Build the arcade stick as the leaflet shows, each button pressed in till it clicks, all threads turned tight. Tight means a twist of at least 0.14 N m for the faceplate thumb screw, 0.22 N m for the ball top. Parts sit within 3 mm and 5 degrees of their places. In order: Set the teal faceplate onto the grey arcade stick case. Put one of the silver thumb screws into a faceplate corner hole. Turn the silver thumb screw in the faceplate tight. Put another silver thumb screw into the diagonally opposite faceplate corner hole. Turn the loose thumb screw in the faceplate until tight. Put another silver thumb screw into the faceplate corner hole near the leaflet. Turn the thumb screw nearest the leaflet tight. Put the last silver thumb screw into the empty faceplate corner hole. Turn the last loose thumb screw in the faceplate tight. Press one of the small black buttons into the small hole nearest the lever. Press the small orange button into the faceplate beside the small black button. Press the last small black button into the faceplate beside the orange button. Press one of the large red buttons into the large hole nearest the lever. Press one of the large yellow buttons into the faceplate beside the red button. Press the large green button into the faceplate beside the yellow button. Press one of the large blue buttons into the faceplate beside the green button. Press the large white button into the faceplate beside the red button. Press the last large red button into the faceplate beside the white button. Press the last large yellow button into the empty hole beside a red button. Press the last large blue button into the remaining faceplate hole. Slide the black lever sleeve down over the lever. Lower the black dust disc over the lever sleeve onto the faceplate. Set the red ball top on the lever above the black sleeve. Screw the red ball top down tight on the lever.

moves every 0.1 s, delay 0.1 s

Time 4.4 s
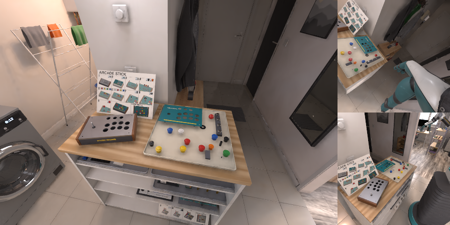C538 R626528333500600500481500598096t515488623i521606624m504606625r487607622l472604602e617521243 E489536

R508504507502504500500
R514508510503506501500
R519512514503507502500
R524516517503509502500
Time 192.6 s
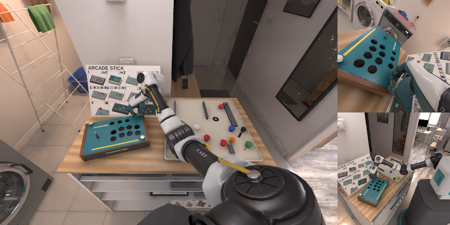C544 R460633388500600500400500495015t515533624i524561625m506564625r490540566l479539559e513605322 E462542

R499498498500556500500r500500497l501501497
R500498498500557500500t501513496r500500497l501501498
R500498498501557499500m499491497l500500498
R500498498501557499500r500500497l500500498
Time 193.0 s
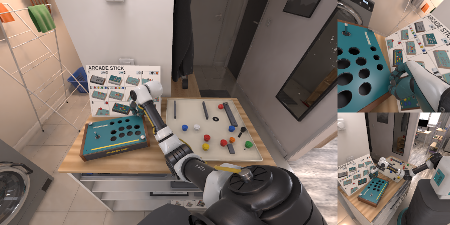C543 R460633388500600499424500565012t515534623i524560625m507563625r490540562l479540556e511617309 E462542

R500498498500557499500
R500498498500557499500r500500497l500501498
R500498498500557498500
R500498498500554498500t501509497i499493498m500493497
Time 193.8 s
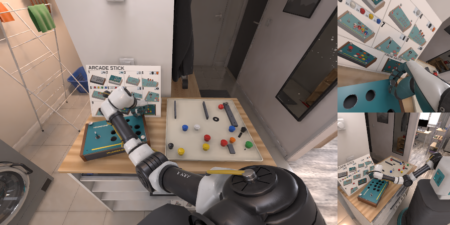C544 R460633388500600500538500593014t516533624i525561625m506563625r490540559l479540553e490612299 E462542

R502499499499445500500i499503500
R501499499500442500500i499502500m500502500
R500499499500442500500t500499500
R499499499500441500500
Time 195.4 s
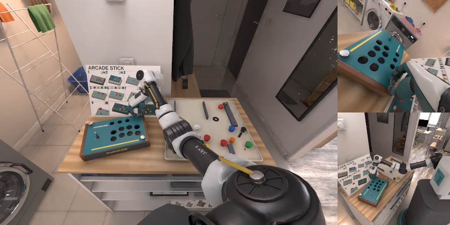C544 R460633388500600499402500481013t515533624i524561625m506562625r491540564l479540558e511601324 E462542

R499497497501554500500t502510497i498493498m500494498r500500497l500500498
R499497498501557500500t502512496m500493497l500500498
R499497498500558500500t503513496i498492497m500492497r499500497l500500498
R500497498500557499500l501501498
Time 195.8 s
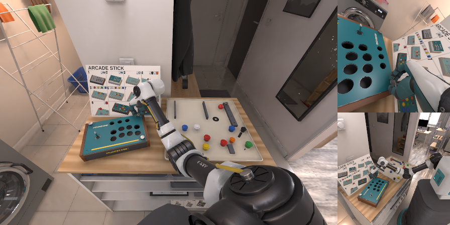C544 R460633388500600500413500549013t515534623i524561625m506563625r491540561l479540556e513615312 E462542

R500497498500557499500r500501497l500501498
R500497498501557499500i498491497l500501498
R500497498501557498500
R499497498500557498500t501512496r499501499l500501498
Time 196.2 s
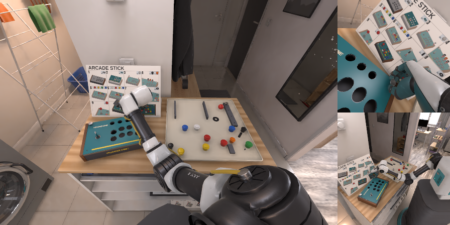C544 R460633388499600499472501596013t516534623i524561625m506563625r490541558l479541553e501618300 E462542

R499497498500554498500
R500497498501536498500
Rr500501499
R501497498500503499500
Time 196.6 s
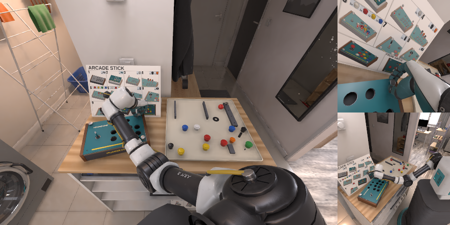C544 R460633388500600500538500592013t516534624i524561625m506562625r490541557l478542551e490612299 E462542

hold
hold
R501497497500498499500t500506498i499495498m500496498
R501497497499493499500t499500500i500500501m500500501
R501497498499475500500t500498500i500502500m500502500
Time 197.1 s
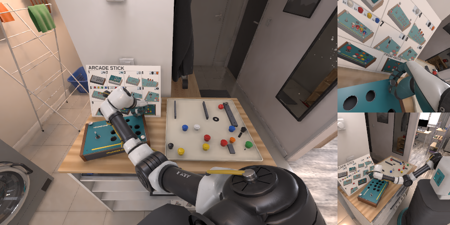C544 R460633388500600500540500592013t516533624i524561625m506562625r490542556l478542551e490612299 E462542

R501497498499457500500t500496500i500504500m500504500
R501498498500445500500t500496500i500504499m500504499
R500498499500443500500
R500499499500442500500m500501500
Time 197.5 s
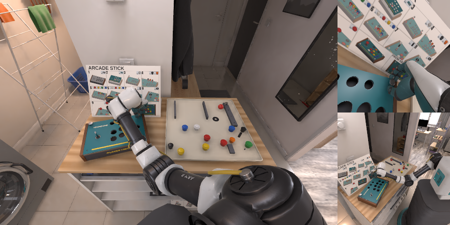C543 R460633388500600499494501600020t516530624i524566626m507566625r490542556l478542551e497617299 E462542

R500499499500442500500t500498500i499502500r500498502l500499501
R500498499500441501500t499498500r500498506l501498505
R500497499500442501500m500501500l500499504
R500497499499442501500t499498500l500499503
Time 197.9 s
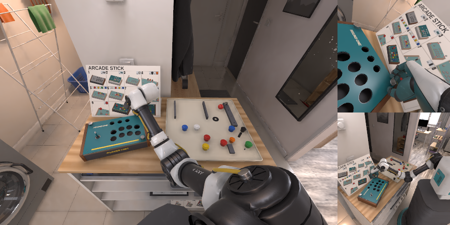C543 R460633388501600500426501567024t516528624i524568625m507567625r490540558l478541553e510617308 E462542

R500498499499442501500t500503501i500495500m500496501r500500505l500499505
R499497500499446501500
R499497500500450501500i500495500m500495500
R499497499500464501500t500505500i500495500m500499500
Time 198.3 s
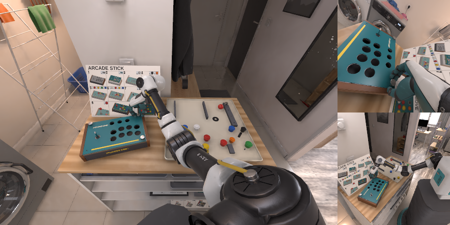C544 R460633388501600500400501497021t515529624i524565625m507565626r490540565l478539559e513605321 E462542

R500497497t500502499i500499500m500498499
R501498497500506500500t500506498i500497499m500496498r500500499l501500499
R501498498500527500500t501511496i499496498m499494497r500500497l501500497
R501498498500541500500t501508498i499497499m500495499
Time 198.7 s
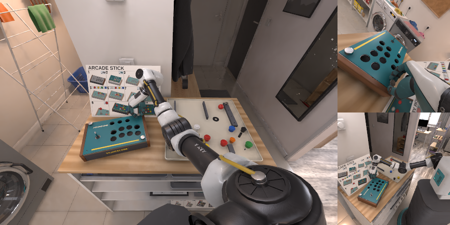C544 R460633388500600500405500470016t515531624i524562625m507563625r490540566l478539560e510598325 E462542

R500498498500550500500t501508498i499496499m500494498r500500497
R499498498500555500500t501509497i499495498r500500497l501501497
R499498498501557500500t501510497i499493498m499492497
R499498498501556500500t501512496m499491496r500500497
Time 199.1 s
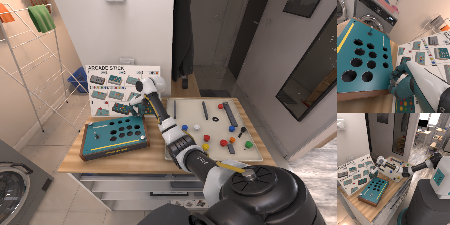C543 R460633388500600499405501532014t515533624i523562625m507563625r490540562l479539556e514612315 E462542

R500498498500557500500t501513496i499493498r500500497l500500498
R500498498500558499500t502514496i499492498m500490497l500500498
R500498498500558499500r500501497l500500498
R500497498500557498500t501513496l500501498
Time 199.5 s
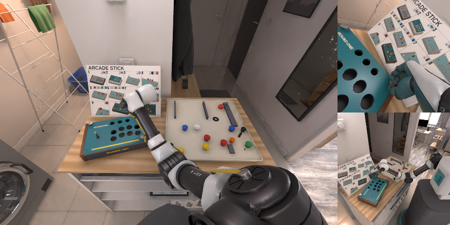C543 R460633388499600499454500589013t516534623i524561625m506562625r490540559l479540553e505619303 E462542

R500498498500557498500
R499498498500554498500t500510497i499494498m499493497
R500498498501534499500t500504499i499498499m500498499l500500501
R500498498500509499500t500499500i500501500m500501500r500500501l500499501
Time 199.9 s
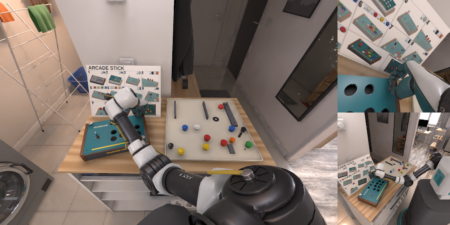C543 R460633388499600500528501596013t516534624i524561625m506562626r490541557l479541551e491613299 E462542

R501498498499479499500t500497500i500504500m500503500
R502498498499457500500t500495500i500505500m500505500
R502498498500446500500t499494500i499505500m500506500r500499503l501499503
R500498499500443501500m500503499r500499506
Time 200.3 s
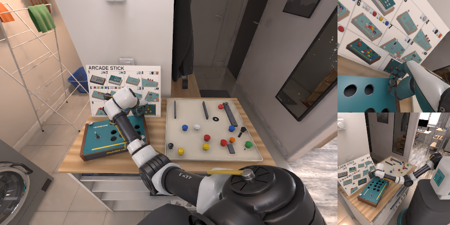C543 R460633388500600499512501599019t516531624i524565625m506565626r490541558l478540552e494615299 E462542

R499498500500443501500i500501500
R499498500500442501500l500500502
R500498499500442501500r500500502
R500498499500442501500r500500502l500500502
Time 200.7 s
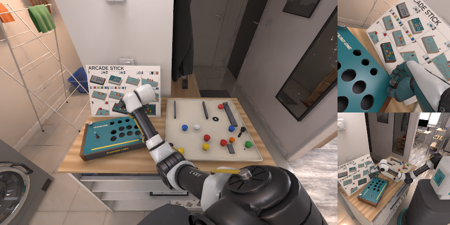C543 R460633388501600500440501580026t516527624i524568626m506568625r491540563l479539556e507618305 E462542

R500497499499442501500l500500502
R500497499499443501500t499504501i500494500m500496501r499501502l500500503
R500497499499447501500m500496500
R500497499499451501500t500504500i500494500m500495500
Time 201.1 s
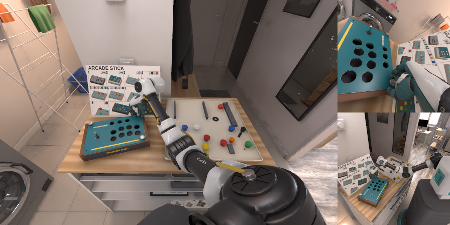C543 R460633388501600500401501515025t515527624i524567626m506568625r490540565l479539558e514609318 E462542

R500497499499463501500t500506500i499495500m500494500
R499497498500482501500t500502500i499499500m500499500
R500498498500506501500t500505499i499497499m500498499r500500499l500500499
R501498498500528500500t501512496i499495498m500497498r500500497l501500498
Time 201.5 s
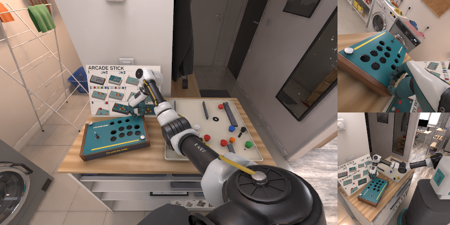C544 R460633388500600500406500466015t515531625i524561626m506562626r490540566l478539560e509596326 E462542

R501498498500542500500t502516494i499493497m500494497l501500497
R500498497501550500500t502510497i499494498m500495498r500500497
R499498497501553500500t502510496i499493497m499494497r500500497l501501497
R499497498500556500500t502512496i499492498m499493497r500500497
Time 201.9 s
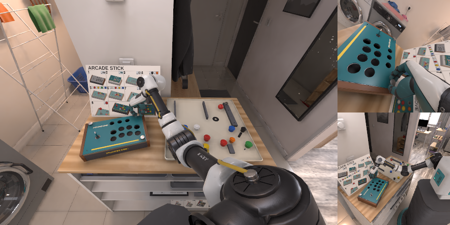C544 R460633388500600500401500513013t514534624i524562625m507563625r490540564l479539557e514609318 E462542

R499497498500557500500t503514495i498491497m499492496r500500497l501501498
R499497498500557499500m500493497r500500497l500500498
R499497498501558499500i498491497m500492497l500500498
R500497498501557498500r500501497l500500498
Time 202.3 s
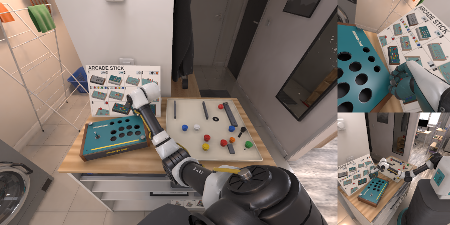C544 R460633388499600499438500578013t515534624i524561625m506563624r490540560l479540554e508618305 E462542

R500497498501558498500
R499497498500557498500
R499497498500554499500t501514496m500493498r500501498l500501499
R500496498500536499500
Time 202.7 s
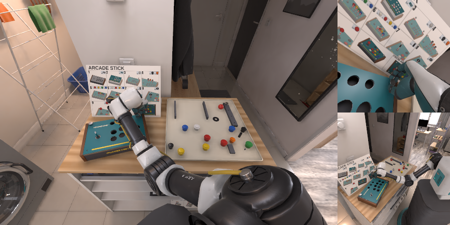C543 R460633388499600499510501599012t516534624i524562625m506562625r490541558l479540552e494616299 E462542

hold
R501497498500503499500
Rr500502499l500501500
hold
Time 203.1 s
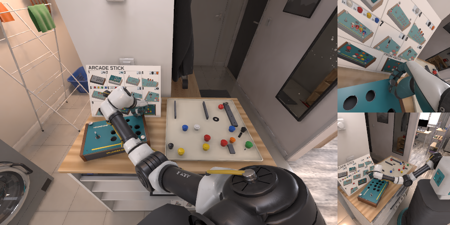C544 R460633388499600500541500591013t516534624i524561625m506562625r490542556l478541551e490611300 E462542

R500497498500499499500t500507498i499495499m500497499r500501500
R501497498500497499500t499500500i500499500m500499500r500499500l500499500
R501497498499485499500t500498500i500502500m500502500
R501498498499465500500t500496500i500504500m500504500r500499500
R501498498499450500500t500493500i499506500m500506500r500499502l500500501
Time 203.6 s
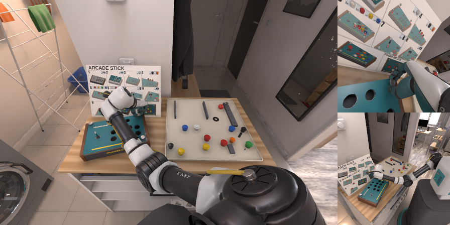C543 R460633388500600500535500594015t515532624i524563626m506563626r490542556l478541551e490612299 E462542

R501499498500443500500i499505499m500506500r500498506l501498503
R500498499500442500500i500502500m500502500r500500505l501499505
R500499500500442500500r500499503l501499503
R500498500500442501500i500499500r500500502l500500502
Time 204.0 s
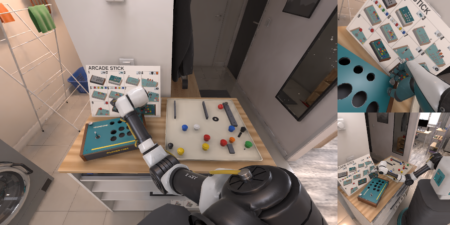C543 R460633388501600500466501594027t515526624i524569625m506569625r490540561l478539554e502618301 E462542

R500498499499442501500r500500502l500500502
R500497499499442501500r500500502
R500497499499442501500r500500502
R500498499500444501500t500505500i500495500m500495500r500500503l501500503
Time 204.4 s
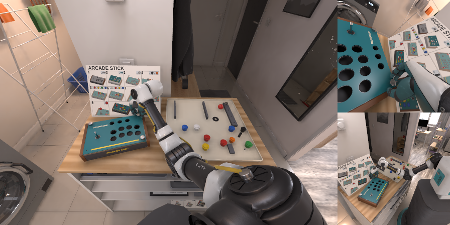C543 R460633388501600500410501543027t515526624i524567625m506568625r490541563l478540557e513614313 E462542

R500497499500448501500
R499497499499455501500m500495500
R500496499499473501500t500504500i500495500m500499500
R500497498499494501500t500504500
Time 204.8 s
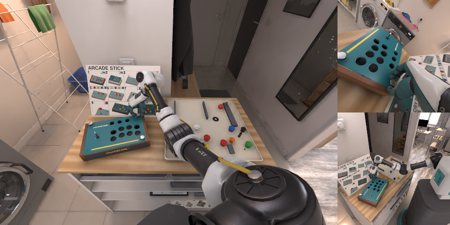C544 R460633388501600500403501475018t515530624i524563625m506564626r490541566l479539560e510600325 E462542

R501498498500518500500t500501500i500499500m500499500
R501498498500535500500t500506498i499498499m500496499r500500499l500500499
R501499497501546500500t501511496i499495497m500493497r500500497l500500497
R500499498501552500500t501514495i499493497m500491496
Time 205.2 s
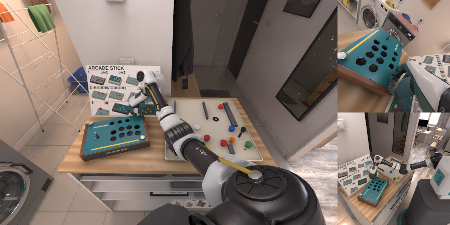C544 R460633388500600499401500488015t515532624i524562626m506564626r490541566l479539560e512603323 E462542

R499498498500555500500i499492498m500490496r500500497
R499498498500557500500i499493498r499500497l501500498
R499498498500557500500l501501498
R500498498501558499500r500500497l501501498
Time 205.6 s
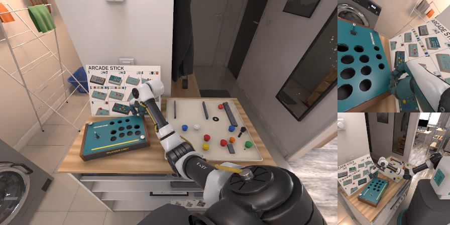C543 R460633388500600499418500557012t515534623i524561625m507563625r490541562l479540557e513616310 E462542

R500498498500557499500r500501497l500500498
R500498498500557498500
R500498499500557498500r500501497l500500498
R500498499500557498500
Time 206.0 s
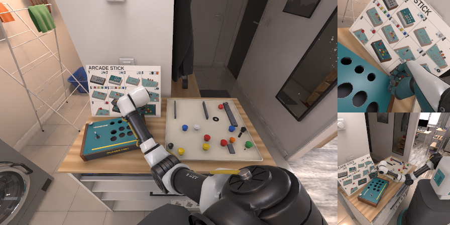C543 R460633388499600499481501598012t516534623i524561625m507563625r490541559l479540554e499618300 E462542

R500497498501546499500
R501497498501526499500r499501498l500501498
hold
hold
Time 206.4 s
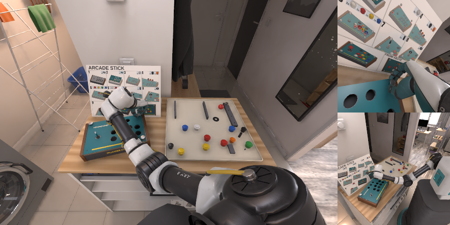C544 R460633388500600500540500592012t516534623i524561625m507563625r490542557l479540552e490612299 E462542

hold
R501498498500498500500t500506498i499497499m499496498
R500498498499493500500t499500500i500499500m500500501
R500499498499476500500t500498500i500502500m500502500
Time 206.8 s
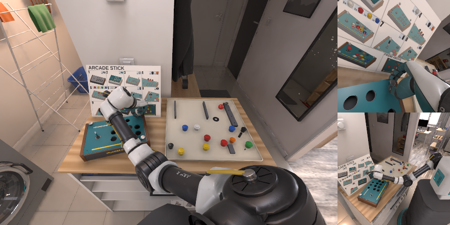C544 R460633388500600500540500592013t516534624i524561625m506563625r490542556l478541551e489612299 E462542

R501499498499458500500t500496500i500504500m501504500
R501499498500447500500t500496500i500504500m500504499
R501498498500445500500
R500498499500444500500
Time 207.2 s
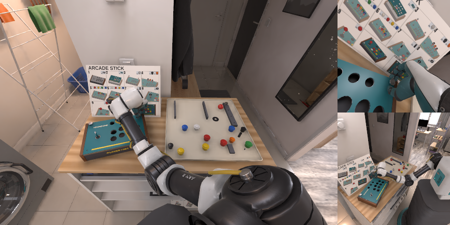C543 R460633388500600499487501599021t516530624i525566625m507567625r490542556l478541551e496617299 E462542

R500498499500444501500t499498500i500501500r500500503l500500503
R500498499500444501500i499501500r500499504l500499503
R500498499500445501500t499503501i499495500m500495500r500498510l501498508
R500498499499445501500t499503501
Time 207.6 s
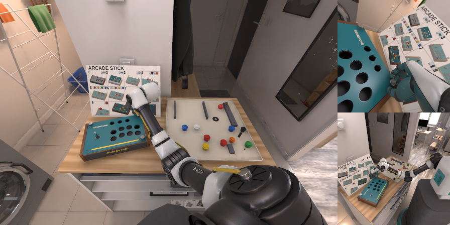C543 R460634388501600500423501564024t516528624i524567625m506568625r490542559l478541554e509618307 E462542

R500498499499448501500m500495500
R500497499499465502500t500504500i500496500m500499500
Rt501507498i499497499m500497499r501500500
Rt502517494i499492497m499492496r500500497l500500498
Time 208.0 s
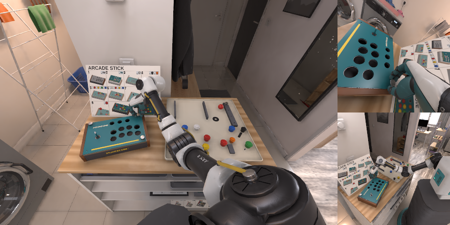C544 R460633388500600500401500512016t515531625i524562626m506564625r490540566l479539559e514609318 E462542

Rt503526489i498488495m499487494l501500497
R500497498t503527488i498486495m499486494r500500497
R500497498501503500500t503527488i497486495m500485493r500500497l501501497
R499497498501521499500
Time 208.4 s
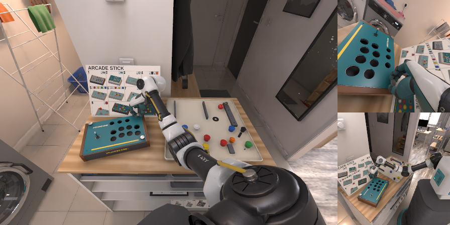C544 R460633388500600499401500511011t515535623i524560625m506563625r490540563l479539557e515609319 E462542

R499497498500540499500r500500497l500500498
R499497498500553500500r500500497l500500498
R499498498501555500500
R499497499501556499500i498487495m499484493r500501497l500501498
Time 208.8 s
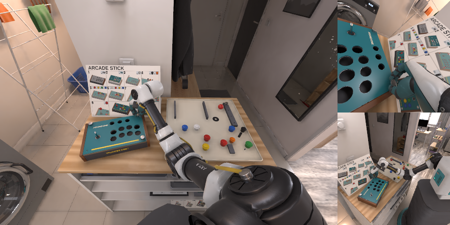C544 R460633388500600499420500560011t514535623i523559625m507563625r490540559l479540554e513615311 E462542

R500497499500556499500
R500497500500556499500
R501497500501556499500t509526488m498482492r500501499l500501499
R501497500501556498500
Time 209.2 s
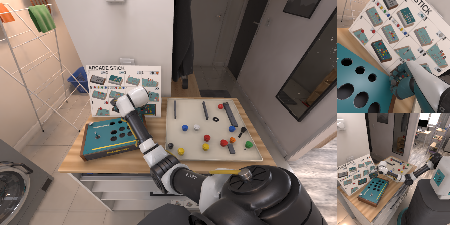C543 R459634388499600499482501598010t509535623i524557624m508564625r490541557l478541552e501618301 E462542

R502497499501553498500t513526489i498492497r499501499l500501499
R503497499501536499500t516526489m499480491r499501499
R505497499500517499500
Rt508526489m498476489r500501499
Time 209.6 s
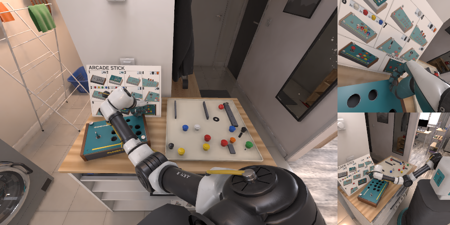C544 R459633388499600501539500592005t518539622i523552623m508565626r490542556l478542551e490612299 E462542

Rt498519492i498494498m497476489
Rt496520491i498490496m496484493
Rm498486493
Rt495513494m504490495
